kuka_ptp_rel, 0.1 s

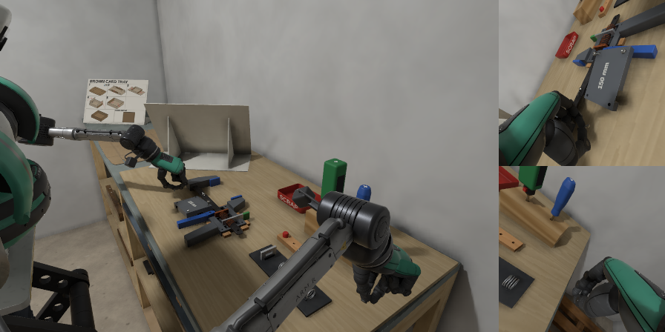R joints 34 66 -18 93 63 -67 11, 546 -440 123, 0 1 -100, 100 0 0, 0, tips 15 41 124, 23 50 125, 6 50 125, -10 41 61, -21 40 54. L joints 22 68 -33 127 44 -58 18, 445 229 44, 11 15 -98, -86 51 -2, 0, tips 18 -38 106, 20 -51 108, 6 -45 64, -10 -43 57, -22 -41 52. Torso joints 279. Base. Camera 188 -630 508, 50 77 -40, 84 -54 0

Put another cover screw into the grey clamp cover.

R: PTP_REL {A1 -0.06, A2 0.05, A3 0.04, A4 0.04, A5 0.04, A6 0.03, A7 0.01}
L: PTP_REL {A1 0.26, A2 -1.55, A3 -1.59, A4 1.84, A5 -6.21, A6 -3.23, A7 0.94}
L: GRIP(0.4)
